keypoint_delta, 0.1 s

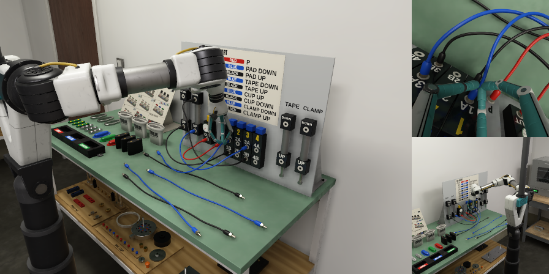R 80 528 1213, 16 97 16, -74 1 68, 0, tips 0 -9 199, 4 5 199, -2 4 199. Base. Camera 668, 1 38 92, 100 -1 0

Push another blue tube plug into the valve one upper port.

R500500499558499451446499555t500543478i453471466m546470466 B500500500
